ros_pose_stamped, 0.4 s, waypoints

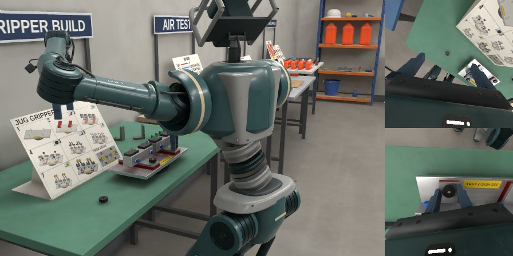R 416 -111 81, -2 1 -100, -56 83 2, 38. L 381 383 316, 0 0 -100, 71 -71 0, 110. Base. Camera -687 928 578, 67 -69 -27, -72 -69 0
right_pose: {position: {x: 0.4163, y: -0.1108, z: 0.0809}, orientation: {x: 0.293, y: -0.956, z: -0.006, w: 0.007}}
right_gripper: {position: 0.0379}
left_pose: {position: {x: 0.3812, y: 0.3828, z: 0.3158}, orientation: {x: 0.924, y: 0.383, z: 0.000, w: 0.002}}
left_gripper: {position: 0.1100}
base: {forward: 0.0000, left: 0.0000, turn_left: 0.000}

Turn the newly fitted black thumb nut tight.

right_pose: {position: {x: 0.4163, y: -0.1108, z: 0.0810}, orientation: {x: 0.130, y: -0.991, z: -0.007, w: 0.006}}
right_gripper: {position: 0.0000}
left_pose: {position: {x: 0.3817, y: 0.3827, z: 0.3154}, orientation: {x: 0.924, y: 0.383, z: 0.000, w: 0.002}}
base: {forward: 0.0001, left: -0.0002, turn_left: 0.000}
